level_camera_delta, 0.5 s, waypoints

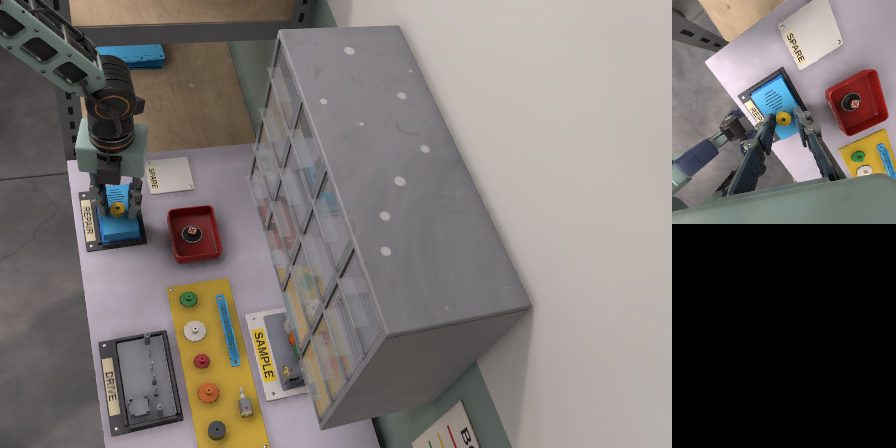R -144 1005 660, 1 100 0, 100 -1 3, 34. Base. Camera 1059, 19 81 55, 97 -22 0

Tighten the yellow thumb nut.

R500499500499365500500 B500500500
